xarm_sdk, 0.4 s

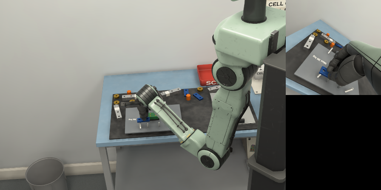R 564 -29 98, 10 -2 -99, 69 -72 9, 0, tips 19 47 148, 30 60 148, 8 72 151, -13 52 68. Base. Camera -502 911 1222, 61 -54 -58, -70 -71 -8
arm.set_servo_cartesian([563.5, -28.7, 98.0, 175.0, -3.2, 43.9])
arm.set_gripper_position(2)
arm.move_thumb(18.8, 46.6, 147.9)
arm.move_index(29.9, 60.3, 148.0)
arm.move_middle(8.1, 71.5, 151.2)
arm.move_ring(-13.5, 51.5, 67.7)
base.move(0.0, 0.0, 0.0)

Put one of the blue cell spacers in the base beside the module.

arm.set_servo_cartesian([563.8, -28.9, 91.2, 174.7, -3.7, 44.1])
arm.set_gripper_position(0)
arm.move_thumb(21.0, 58.6, 143.9)
arm.move_index(29.7, 59.8, 148.1)
arm.move_middle(7.8, 62.3, 146.8)
arm.move_ring(-13.4, 50.7, 68.2)
